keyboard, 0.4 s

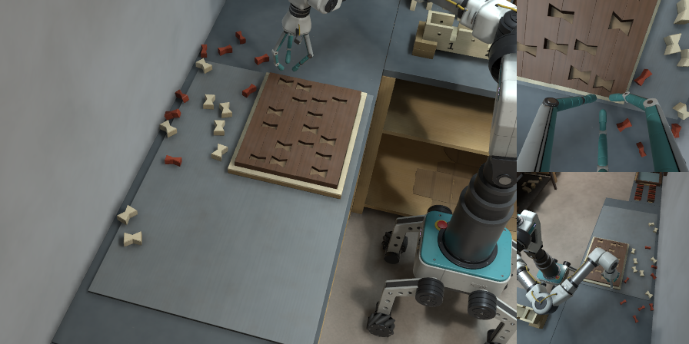R 123 1367 1537, -9 100 1, -86 -9 50, 28, tips 0 -21 199, 18 10 200, -17 10 199. Base. Camera 2259, 2 78 63, 100 -2 0

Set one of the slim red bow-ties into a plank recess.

> a33 w53 k3 e31 l3
